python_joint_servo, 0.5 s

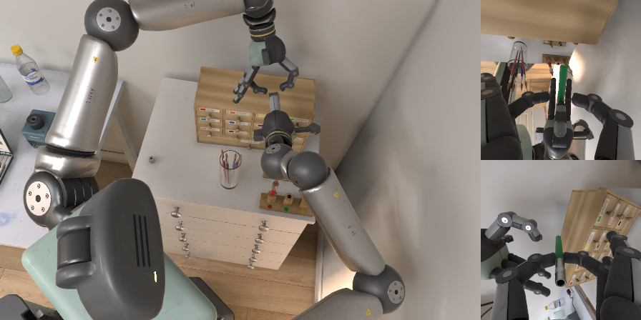R joints 76 20 -59 115 -66 -47 -80, 595 111 332, 70 57 -43, -12 -50 -86, 6, tips 0 -15 128, 23 78 145, 0 9 131, -23 78 145. L joints 128 25 -125 68 -69 63 -89, 618 147 348, -10 -47 -88, 69 -67 28, 31, tips 0 25 129, 23 -100 132, 0 -23 131, -23 -98 133. Torso joints 713. Base. Camera 86 -195 1125, 37 30 -88, 70 -71 5
right.servo_j([1.334, 0.350, -1.026, 2.001, -1.152, -0.812, -1.401])
right.gripper.move(0.006)
right.move_thumb(0.000, -0.015, 0.128)
right.move_index(0.023, 0.078, 0.145)
right.move_middle(0.000, 0.009, 0.131)
right.move_ring(-0.023, 0.078, 0.145)
left.servo_j([2.237, 0.438, -2.178, 1.181, -1.196, 1.097, -1.548])
left.gripper.move(0.031)
left.move_thumb(0.000, 0.025, 0.129)
left.move_index(0.023, -0.100, 0.132)
left.move_middle(0.000, -0.023, 0.131)
left.move_ring(-0.023, -0.098, 0.133)
torso.move(0.713)
base.move(0.000, 0.000, 0.000)

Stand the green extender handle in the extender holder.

right.servo_j([1.621, 0.383, -1.268, 1.878, -1.381, -0.345, -1.199])
right.gripper.move(0.000)
right.move_thumb(0.000, -0.004, 0.122)
right.move_middle(0.000, -0.010, 0.117)
left.servo_j([2.276, 0.399, -2.248, 1.122, -1.215, 1.179, -1.601])
left.move_index(0.023, -0.103, 0.128)
left.move_middle(0.000, -0.024, 0.131)
left.move_ring(-0.023, -0.102, 0.129)
torso.move(0.711)
